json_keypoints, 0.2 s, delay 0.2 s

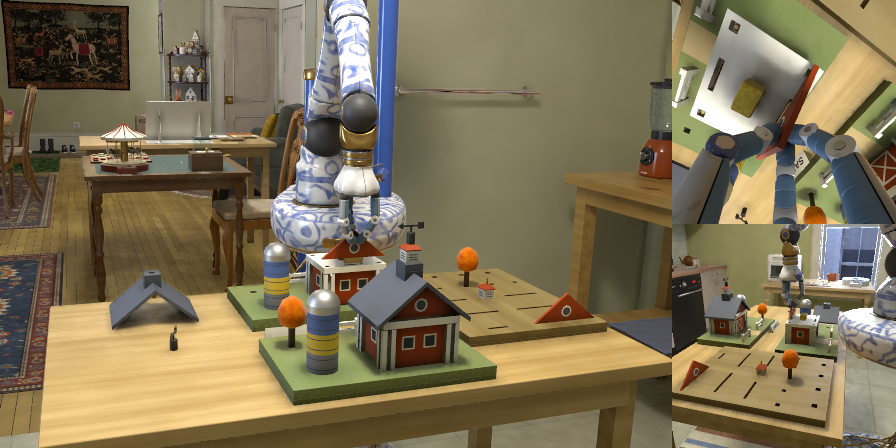R 424 83 150, -6 -1 -100, 92 39 -5, 4, tips 0 -11 148, 7 6 147, -7 6 147. Base. Camera 1902 88 488, -98 -3 -21, -3 100 2
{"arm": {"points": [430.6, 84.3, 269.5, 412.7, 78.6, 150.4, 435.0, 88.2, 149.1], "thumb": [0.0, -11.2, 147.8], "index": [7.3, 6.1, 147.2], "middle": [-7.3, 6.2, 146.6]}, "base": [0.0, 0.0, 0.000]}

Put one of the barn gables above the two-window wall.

{"arm": {"points": [431.7, 84.7, 259.7, 415.1, 79.7, 140.6, 433.4, 87.6, 139.4], "thumb": [0.0, 6.8, 137.8], "index": [5.3, -5.9, 143.2], "middle": [-5.3, -4.8, 142.6]}}
